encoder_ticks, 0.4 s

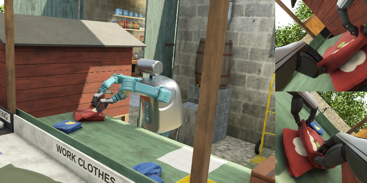R joints 108 60 -98 119 62 -35 33, 564 -152 85, 22 19 -96, 73 62 29, 2, tips 20 40 123, 23 57 125, 4 57 125. L joints 123 9 -116 117 36 -86 120, 557 -7 86, 43 -1 -90, -90 2 -43, 4, tips 13 -39 123, 20 -56 125, 4 -58 126. Torso joints 168. Base. Camera 984 2136 718, -32 -93 -20, -95 31 6
3278,2734,933,3406,2754,1650,2426,2,20,40,123,23,57,125,4,57,125,3446,2145,733,3374,2459,1066,3409,4,13,-39,123,20,-56,125,4,-58,126,168,0,0,2048

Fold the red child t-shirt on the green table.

3237,2766,932,3450,2674,1675,2466,0,18,63,113,20,40,118,4,48,121,3408,2125,726,3401,2423,1003,3445,0,18,-64,112,20,-40,117,4,-48,121,168,0,0,2048
